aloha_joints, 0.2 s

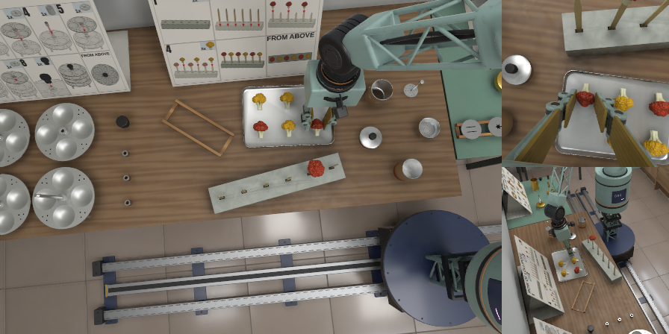R joints 48 50 98 12 39 36, 579 -548 856, 1 18 -98, 100 -7 0, 40. Torso joints 157. Base. Camera 788 -314 1807, -1 -13 -99, -99 10 0
[0.841, 0.880, 1.706, 0.204, 0.689, 0.633, 0.22, 0.157, 0.000, 0.000, 0.000]

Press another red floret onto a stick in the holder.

[0.840, 0.875, 1.709, 0.199, 0.688, 0.637, 0.20, 0.157, 0.000, 0.000, 0.000]
